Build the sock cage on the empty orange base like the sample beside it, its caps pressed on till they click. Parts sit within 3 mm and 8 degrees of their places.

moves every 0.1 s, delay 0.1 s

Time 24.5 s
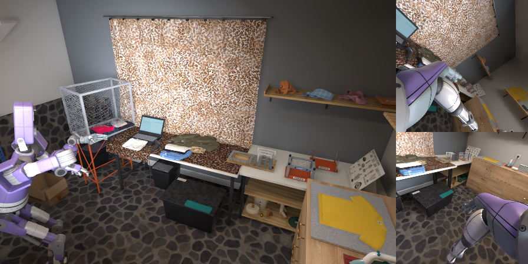C526 R286772620502593536600500496096t515488623i524605624m506606625r490540567e313697557 L313724671589502454454500411096t515512623i521394624m504394625r487393622e227789657

B553476504
B555476504
B558475504
B560474504
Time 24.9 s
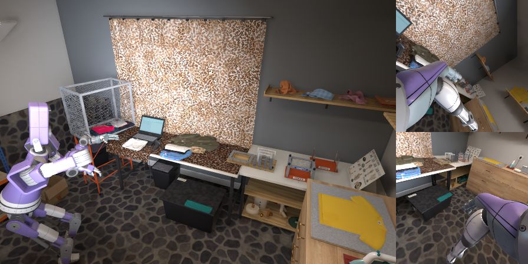C526 R312772619501593536600500498096t515488623i524605624m506606625r490540567e339697557 L338724670589502455455500411096t515512623i521394624m504394625r487393622e252789656

B562473504
B563472504
B565471504
B566471504
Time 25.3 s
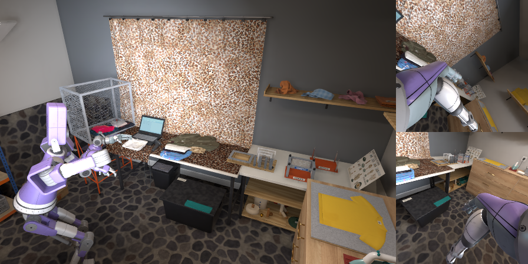C526 R341772619501593536600500499096t515488623i524605624m506606625r490540567e370697558 L366724671590502456456500410096t515512623i521394624m504394625r487393622e281789655

B566471505
R500500500 B567470505
B569469505
B568470504
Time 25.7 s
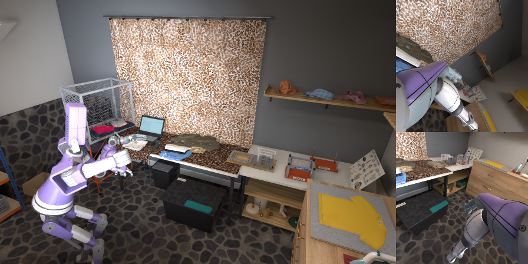C526 R372772620500593536600500500096t515488623i524605624m506606625r490540567e402697558 L397724672591501458458500409096t515512623i521394624m504394625r487393622e313789655

B568470504
B570469505
B570470505
B570470505
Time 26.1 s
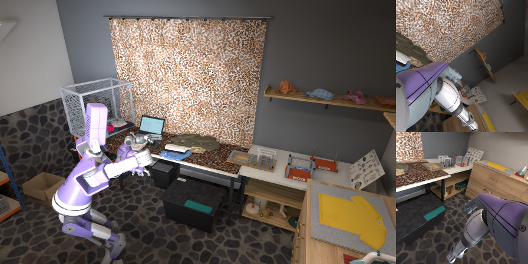C526 R405772620500593536600500502096t515488623i524605624m506606625r490540567e435697559 L429724673591502459459500409096t515512623i521394624m504394625r487393622e344789655

B570469505
B567470504
B568470504
B567471505
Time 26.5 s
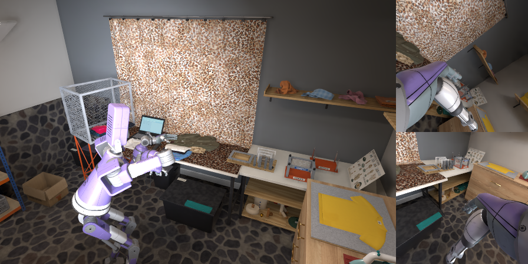C526 R437772622499593536600500503096t515488623i524605624m506606625r490540567e468697561 L461724674592502460460500408096t515512623i521394624m504394625r487393622e376789655

B567471505
B564472504
B564471504
B563472504
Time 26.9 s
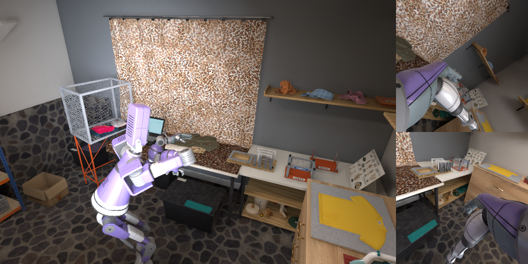C526 R468772624499593536600500504096t515488623i524605624m506606625r490540567e500697563 L491724676592502461461500408096t515512623i521394624m504394625r487393622e406789656

B561473504
B559474504
B556476504
B554476504
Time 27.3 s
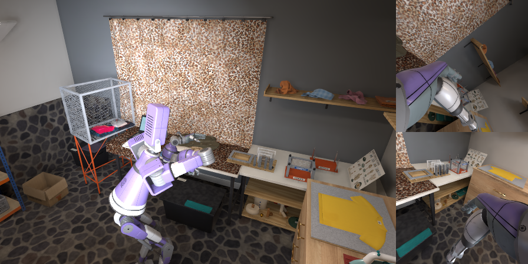C526 R497772625498593536600500506096t515488623i524605624m506606625r490540567e529697566 L519724678593502463463500407096t515512623i521394624m504394625r487393622e434789657

B552477504
B549478503
B547479503
B544481503
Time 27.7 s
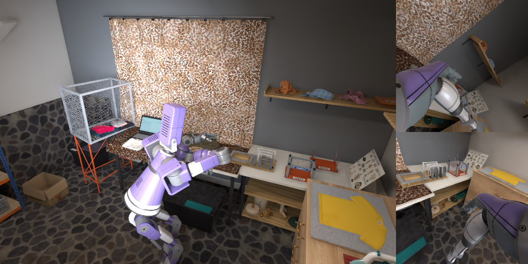C526 R521772627498593536600500507096t515488623i524605624m506606625r490540567e553697568 L542724680593502464464500407096t515512623i521394624m504394625r487393622e457789658

B542482503
B539483503
B536484502
B533485502
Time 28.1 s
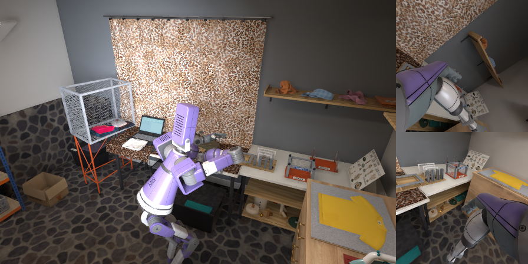C526 R540772629497593536600500508096t515488623i524605624m506606625r490540567e572697570 L561724683593502464464500407096t515512623i521394624m504394625r487393622e475789660

B530486502
B527488502
B524490502
B520491501
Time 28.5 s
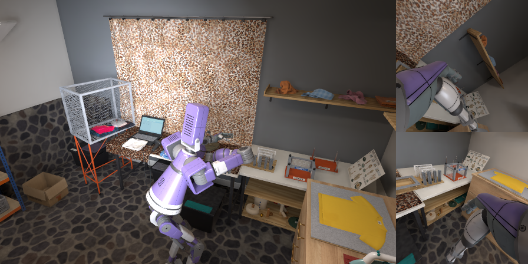C526 R554772630497593536600500508096t515488623i524605624m506606625r490540567e585697571 L574724684594502465465500406096t515512623i521394624m504394625r487393622e488789660

B517492501
B514494501
B510496501
B506497500
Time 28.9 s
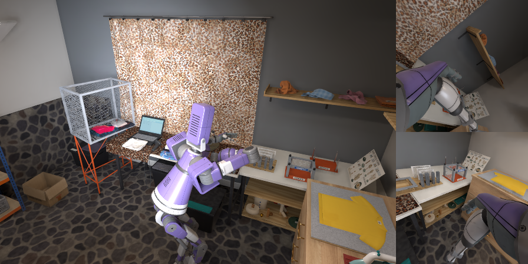C526 R561772631497593536600500508096t515488623i524605624m506606625r490540567e592697572 L582724685594502465465500406096t515512623i521394624m504394625r487393622e495789661

B503499500
B503499502
B506496505
B511492510
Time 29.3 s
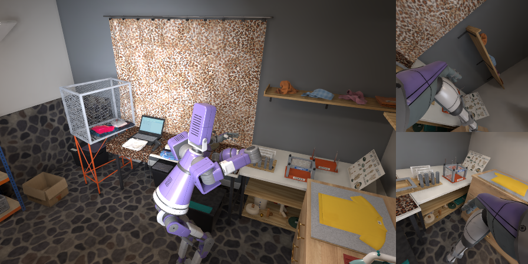C526 R563772631497593536600500509096t515488623i524605624m506606625r490540567e594697572 L583724685594501466466500406096t515512623i521394624m504394625r487393622e496789661

B516489515
B521486519
B527482524
B531479528
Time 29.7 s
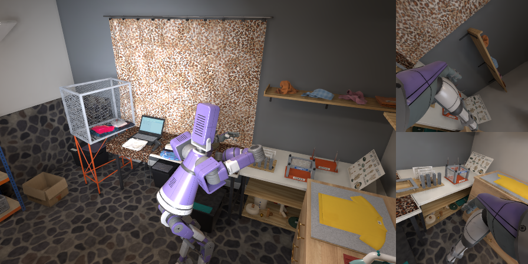C526 R569772634495593536599500514096t515488623i524605624m506606625r490540567e605697578 L587724689595501470470500405096t515512623i521394624m504394625r487393622e502789660

B535477531
B539475534
B543472538
B546470542
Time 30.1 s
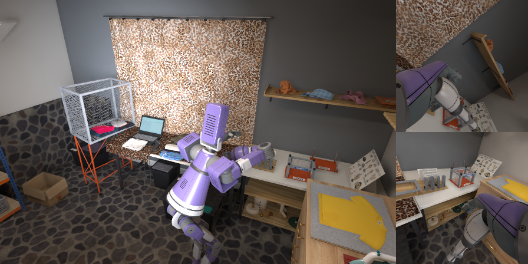C526 R583772641492593535597500524096t515488623i524605624m506606625r490540567e625697589 L595724697598501480480500402096t515512623i521394624m504394625r487393622e514789660

B549469544
B553467547
B553467547
B555466549
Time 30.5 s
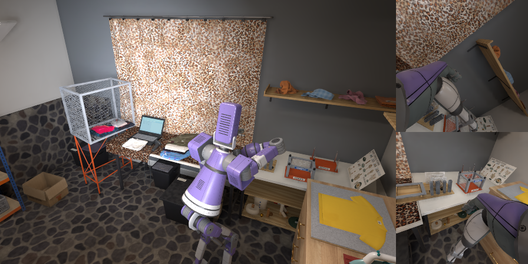C526 R601772652487593534593500537096t515488623i524605624m506606625r490540567e650697607 L605724710600502494494500400096t515512623i521394624m504394625r487393622e530789662

B556465549
B557464550
B557464551
B556464550
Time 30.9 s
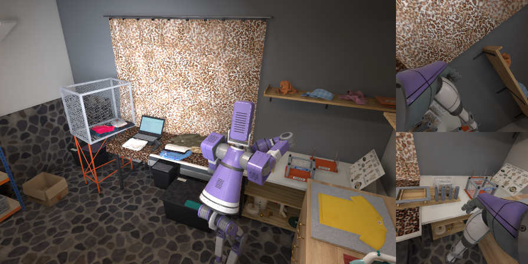C526 R618772668482593531586500550096t515488623i524605624m506606625r490540567e673697631 L613724725600502509509500400096t515512623i521394624m504394625r487393622e546789667

B556464550
B554466549
B552468546
B551468545
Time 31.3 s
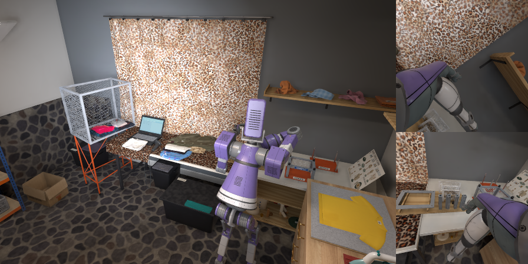C526 R632772685477593528578500563096t515488623i524605624m506606625r490540567e692697656 L619724741597502524524500403096t515512623i521394624m504394625r487393622e561789673

B548469543
B544472539
B539475535
B535477532
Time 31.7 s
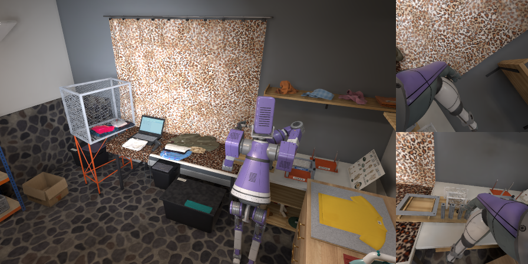C526 R642772702474593525569500572096t515488623i524605624m506606625r490540567e705697680 L622724756593502536536500407096t515512623i521394624m504394625r487393622e573789681

B531480528
B526482524
B521485520
B517488516
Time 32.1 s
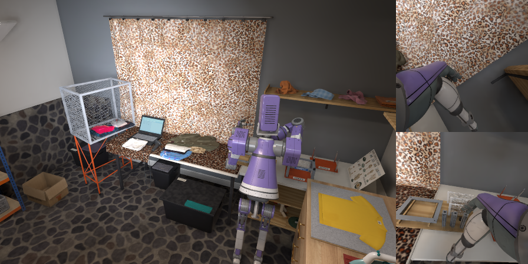C526 R647772713472593523563500578096t515488623i524605624m506606625r490540567e711697695 L623724765590502543543500410096t515512623i521394624m504394625r487393622e580789686

B512492510
B507496506
hold
hold
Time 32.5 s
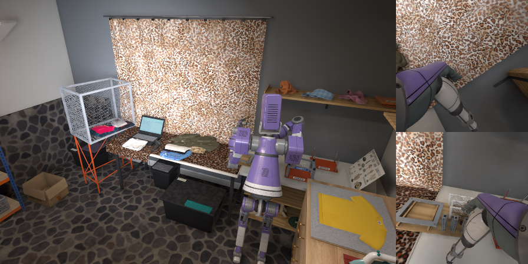C526 R649772717471593522561500579096t515488623i524605624m506606625r490540567e713697700 L623724768589502546546500411096t515512623i521394624m504394625r487393622e581789687

hold
hold
hold
hold
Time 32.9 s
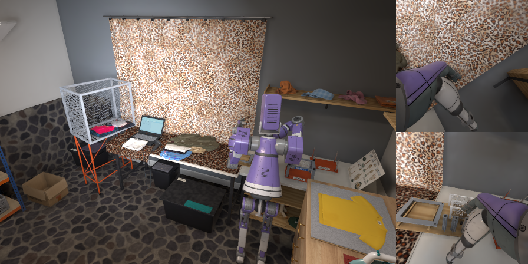C526 R648772717471593522561500579096t515488623i524605624m506606625r490540567e713697699 L622724768589502546546500411096t515512623i521394624m504394625r487393622e581789687

hold
hold
B504497504
B513490513
B524483523
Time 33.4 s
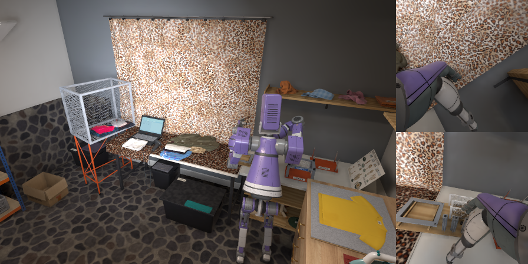C526 R648772717472593522560499580096t515488623i524605624m506606625r490540567e714697702 L622724768588501547547500412096t515512623i521394624m504394625r487393622e583789688

B533476532
B539472537
B542471540
B541472539
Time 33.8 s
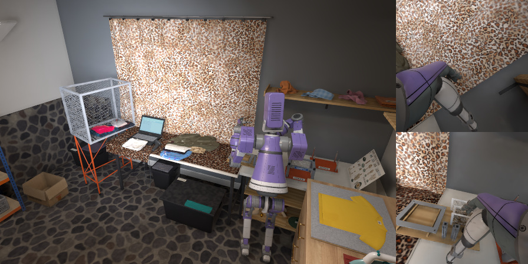C526 R654772731469593519552500586096t515488623i524605624m506606625r490540567e720697724 L622724779583502555555500417096t515512623i521394624m504394625r487393622e591789696

B537474535
B530479528
B520486520
B509494510
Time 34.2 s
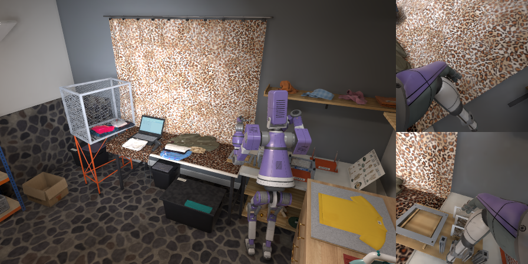C526 R657772745467593516543500590096t515488623i524605624m506606625r490540567e723697742 L621724790577502563563500423096t515512623i521394624m504394625r487393622e597789703

hold
hold
hold
hold
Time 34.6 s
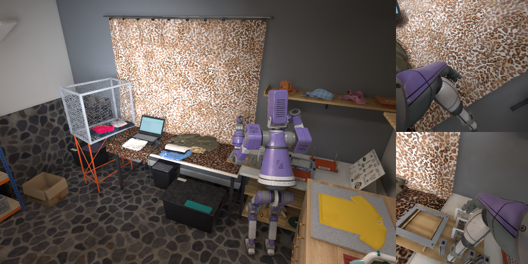C526 R656772745467593516542500591096t515488623i524605624m506606625r490540567e723697742 L620724790577501564564500423096t515512623i521394624m504394625r487393622e597789702

hold
hold
hold
hold
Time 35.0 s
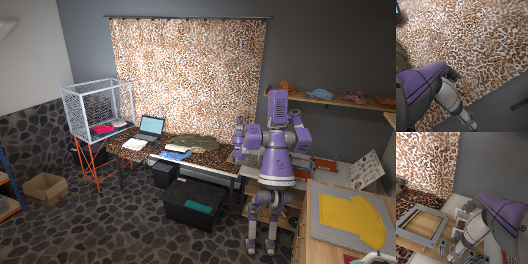C526 R656772746467593516542500591096t515488623i524605624m506606625r490540567e723697743 L620724790577502564564500423096t515512623i521394624m504394625r487393622e597789703

hold
R500506499t500504501i500493501m500496500 L493495501
R499514499t500510501i500487501m500490500 L483490503
R499527499500499500500t500511501i500486500m500488500 L469492506
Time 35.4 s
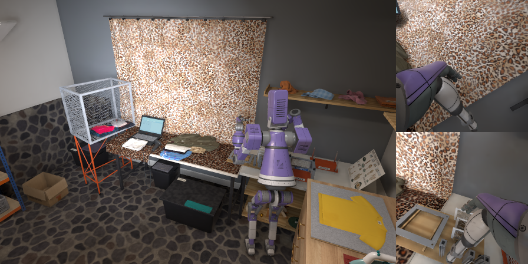C526 R657774746467593516542500591096t515490624i524600625m506604625r490540567e722699743 L618722790577502564564500423096t515512623i521394624m504394625r487393622e595788704

R499538498t500513500i500489500m500488500 L457495509
R499542498500499500500t500512500i500488500m500488500 L450497510
R499542498t500512500i500487500m500488500e498541506 L446499510
R500533498t500513500i500489500m500488500e502537503 L447502509
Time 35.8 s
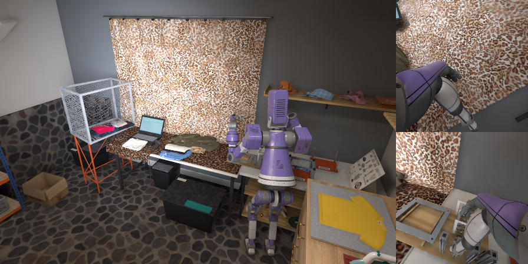C526 R656790745467593515541500591063t515507624i524583625m506587625r490540567e719714746 L599720794577502564564500423096t515512623i521394624m504394625r487393622e581783704

R501520499500500500500t500511500i500495500m500489500 L455505508
R500510500t500503500i500497500m500495500 L467507506
R500503500t500502500m500497500 L481509503
Rt500502500i500498500m500498500r500500499 L492507501
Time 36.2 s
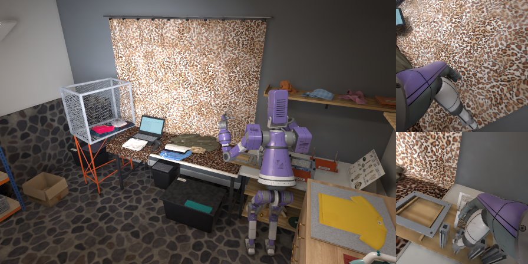C526 R656798745467593515541500591043t515517624i524575625m506576625r490540567e719720746 L582723797577502564564500423096t515512623i521394624m504394625r487393622e575781701

Rt500510498i500494499m500494498r500501498
Rt500501500i500499500m500499500r500501500
Ri500502500r500500501
R499500500
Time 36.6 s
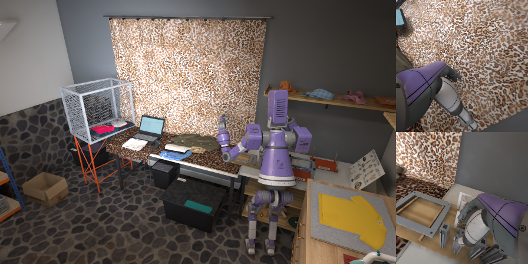C526 R656798745467593515541500591035t515522624i524572625m506573625r490541566e719720746 L580724797577502564564500423096t515512623i521394624m504394625r487393622e575781701

R493501503t500499500
R486503506
R483506508
R483510508500499500500
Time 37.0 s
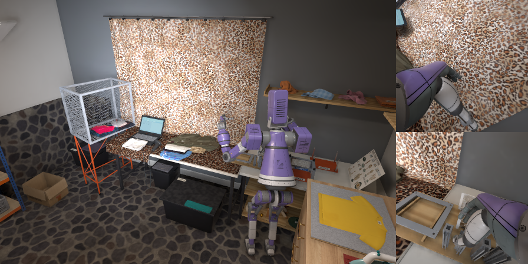C526 R652799746467593515541500591039t515520624i524574625m506574625r490540566e715721747 L580724797577502564564500423096t515512623i521394624m504394625r487393622e575781701

R487516505
R493520503
R497519501e499519498
R499516501500500500500e505522497
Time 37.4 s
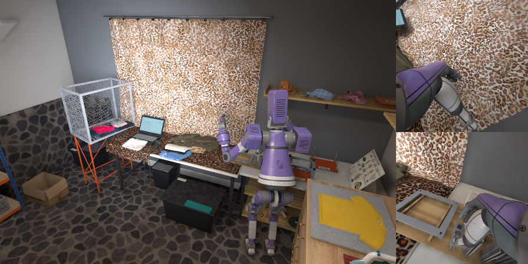C526 R647806748467593515540500592039t515520624i524574625m506574625r490540566e712728746 L580724797577502564564500423096t515512623i521394624m504394625r487393622e575781701

R500509500e505515498
R501503500
hold
hold
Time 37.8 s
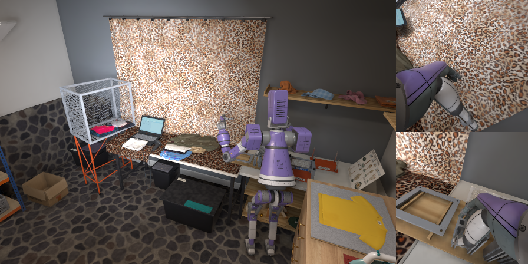C526 R647809748467593514540500592039t515520624i524574625m506574625r490540566e713732746 L580724797577502564564500423096t515512623i521394624m504394625r487393622e575781701

Rt500503500i500498500m500497500
Rt500505500i500496500m500495500
Ri500496500m500495500
Rt500504500i500496500m500495500
Rt500503500i500496500m500495500
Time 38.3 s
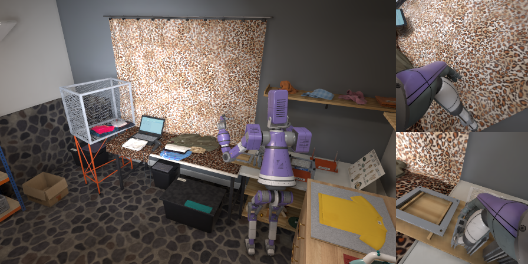C526 R647809748467593514540500592030t515524624i524570625m506569625r490540566e713731746 L580724797577502564564500423096t515512623i521394624m504394625r487393622e575781701

Rt500504500i500496500m500495500
Rt500499500i500496500m500500499
Ri500495500m500501499
Rt500506499i500499500m500496499r500500499
